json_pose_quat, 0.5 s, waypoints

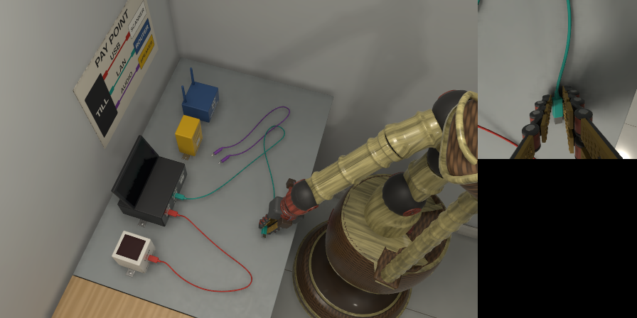R 376 228 26, 32 11 -94, -89 -30 -33, 17. Camera 234 709 1408, 21 -42 -88, -90 -43 -1
{"arm": {"position": [0.376, 0.228, 0.026], "rotation": [0.138, -0.801, 0.574, -0.099], "gripper": 0.017}}

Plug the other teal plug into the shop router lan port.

{"arm": {"position": [0.384, 0.231, 0.023], "rotation": [0.023, -0.811, 0.584, -0.016]}}
